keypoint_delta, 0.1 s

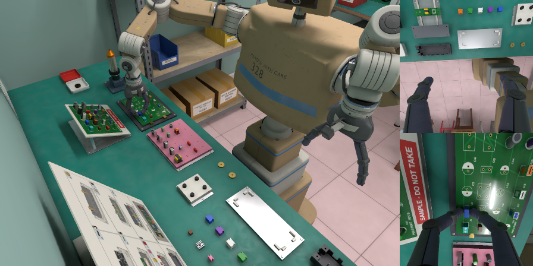R -253 754 938, 0 100 0, 80 0 60, 11, tips 0 -14 146, 0 14 147. L 309 496 444, 0 100 0, -59 0 81, 126, tips 0 75 146, 0 -74 147. Base. Camera 787, 0 68 73, 100 0 0

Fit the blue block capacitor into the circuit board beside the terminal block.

R500500500496500497504500503t500499500i500502500 L500500500500500500500500500 B500500500
